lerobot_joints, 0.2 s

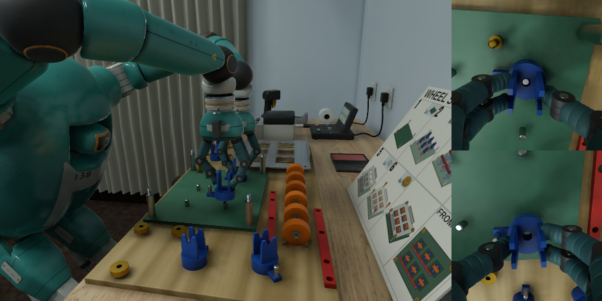R joints 135 55 -98 97 107 -77 67, 528 -89 845, 1 -1 -100, 100 0 1, 23, tips 0 -19 144, 12 20 146, -12 21 146. L joints 135 52 -102 96 -71 72 67, 529 81 817, -1 0 -100, 100 1 -1, 24, tips 0 20 145, 12 -21 146, -12 -21 146. Torso joints 332. Base. Camera 669 -655 1083, -22 93 -29, 97 22 -4
{"right_j1.pos": 134.9, "right_j2.pos": 55.2, "right_j3.pos": -97.6, "right_j4.pos": 97.4, "right_j5.pos": 107.3, "right_j6.pos": -76.7, "right_j7.pos": 66.9, "right_grip.pos": 18, "right_thumb_x.pos": 0.0, "right_thumb_y.pos": -19.2, "right_thumb_z.pos": 143.8, "right_index_x.pos": 11.5, "right_index_y.pos": 20.5, "right_index_z.pos": 145.7, "right_middle_x.pos": -11.5, "right_middle_y.pos": 20.7, "right_middle_z.pos": 145.8, "left_j1.pos": 134.9, "left_j2.pos": 52.3, "left_j3.pos": -102.2, "left_j4.pos": 95.6, "left_j5.pos": -71.4, "left_j6.pos": 72.3, "left_j7.pos": 66.7, "left_grip.pos": 19, "left_thumb_x.pos": 0.0, "left_thumb_y.pos": 19.8, "left_thumb_z.pos": 144.9, "left_index_x.pos": 11.5, "left_index_y.pos": -20.8, "left_index_z.pos": 146.4, "left_middle_x.pos": -11.5, "left_middle_y.pos": -20.9, "left_middle_z.pos": 146.4, "t1.pos": 332.5, "forward.pos": 0.0, "left.pos": 0.0, "turn_left.pos": 0.0}

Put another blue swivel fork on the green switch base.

{"right_j1.pos": 134.7, "right_j2.pos": 55.4, "right_j3.pos": -97.5, "right_j4.pos": 97.6, "right_j5.pos": 107.1, "right_j6.pos": -76.2, "right_j7.pos": 66.9, "right_grip.pos": 6, "right_thumb_x.pos": 0.0, "right_thumb_y.pos": 5.9, "right_thumb_z.pos": 131.9, "right_index_x.pos": 11.5, "right_index_y.pos": 0.5, "right_index_z.pos": 137.7, "right_middle_x.pos": -11.5, "right_middle_y.pos": -0.3, "right_middle_z.pos": 137.7, "left_j1.pos": 134.7, "left_j2.pos": 52.2, "left_j3.pos": -102.3, "left_j4.pos": 95.5, "left_j5.pos": -71.6, "left_j6.pos": 72.1, "left_j7.pos": 66.6, "left_grip.pos": 7, "left_thumb_x.pos": 0.0, "left_thumb_y.pos": 6.4, "left_thumb_z.pos": 140.0, "left_index_x.pos": 11.5, "left_index_y.pos": -9.7, "left_index_z.pos": 142.9, "left_middle_x.pos": -11.5, "left_middle_y.pos": -9.7, "left_middle_z.pos": 142.9, "t1.pos": 332.4, "forward.pos": 0.1, "left.pos": 0.2, "turn_left.pos": 0.0}
